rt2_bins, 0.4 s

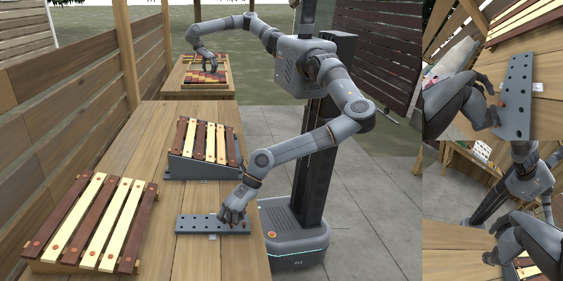R 418 -419 291, 0 1 -100, -77 64 1, 43, tips 17 17 124, 26 77 125, 6 76 125, -15 77 121. L 510 575 43, 0 0 -100, -85 -53 0, 10, tips 17 -28 107, 26 -65 109, 6 -44 75, -13 -40 67. Base. Camera 692 1239 702, -15 -87 -47, -99 17 -1

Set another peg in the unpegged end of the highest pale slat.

0 128 128 128 128 128 128 142 128 128 128 128 128 128 128 128 128 128 128 128 129 126 111 128 128 130 228 128 128 128 128 128 128 128 128 128 128 128 128 128 128 128
